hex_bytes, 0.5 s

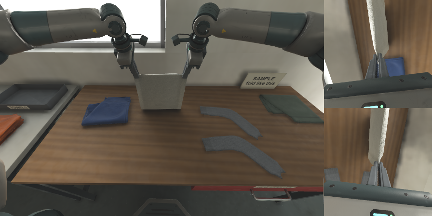R 116 323 539, -8 93 35, 4 -35 94, 4. L -129 324 542, 9 93 35, 2 35 -94, 4. Base. Head 2 46. Camera 1438, 0 72 69, 100 0 0

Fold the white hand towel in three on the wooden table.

7D546E969903803803FFF7C0B8795E6FC80A812FFF800800800800800
